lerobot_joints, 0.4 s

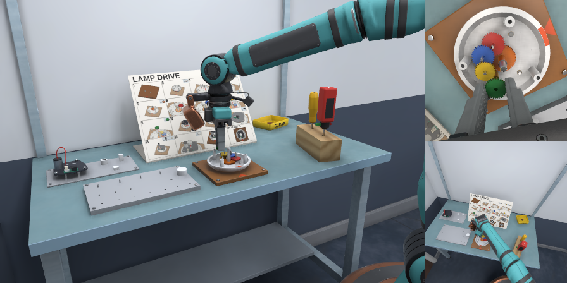R joints 8 1 108 0 71 -35, 643 -81 77, 0 1 -100, -45 90 0, 23. Base. Camera 369 840 410, 29 -90 -32, -95 -30 -3
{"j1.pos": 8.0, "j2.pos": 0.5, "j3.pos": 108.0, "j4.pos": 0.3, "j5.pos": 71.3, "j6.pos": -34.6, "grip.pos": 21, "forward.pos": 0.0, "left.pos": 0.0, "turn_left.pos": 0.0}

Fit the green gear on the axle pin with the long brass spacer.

{"j1.pos": 8.0, "j2.pos": 0.7, "j3.pos": 108.8, "j4.pos": 0.3, "j5.pos": 70.2, "j6.pos": -34.5, "grip.pos": 0, "forward.pos": 0.0, "left.pos": 0.0, "turn_left.pos": 0.0}
